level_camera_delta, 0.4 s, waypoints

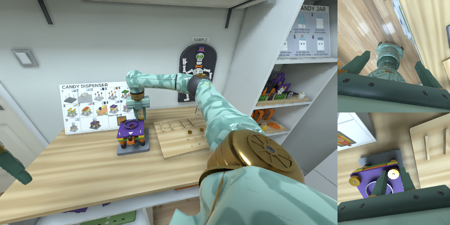R -155 356 518, 0 100 0, 98 0 19, 31. L -279 193 54, 0 100 0, 51 0 86, 110. Base. Head -60 32. Camera 478, 0 53 85, 100 0 0

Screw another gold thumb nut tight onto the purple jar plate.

R556478498500481500500 L500500500 B500500500
